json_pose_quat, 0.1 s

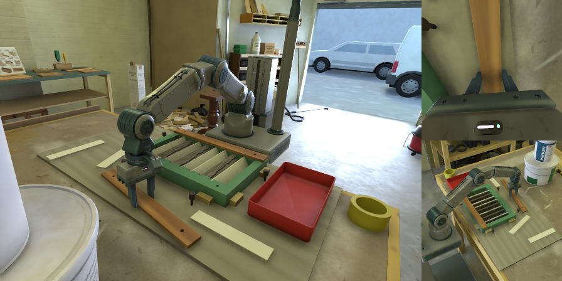R 734 73 28, 0 0 -100, 99 -13 0, 44. Base. Camera 1097 546 463, -76 -52 -40, -58 81 4
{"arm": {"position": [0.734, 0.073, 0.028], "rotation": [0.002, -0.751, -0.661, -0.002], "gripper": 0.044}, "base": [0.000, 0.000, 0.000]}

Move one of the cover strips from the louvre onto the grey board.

{"arm": {"position": [0.734, 0.073, 0.025], "rotation": [0.005, -0.751, -0.661, -0.005], "gripper": 0.062}}
